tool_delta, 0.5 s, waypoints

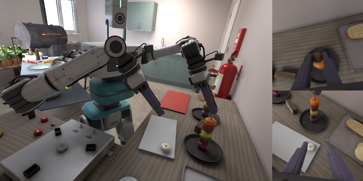R 98 248 444, 61 79 5, 7 0 -100, 50. L 336 268 498, 46 85 -27, -51 0 -86, 25. Base. Camera 490, 3 39 92, 100 -6 0

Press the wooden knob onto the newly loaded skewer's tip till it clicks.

R500500499 L501501497500500500517
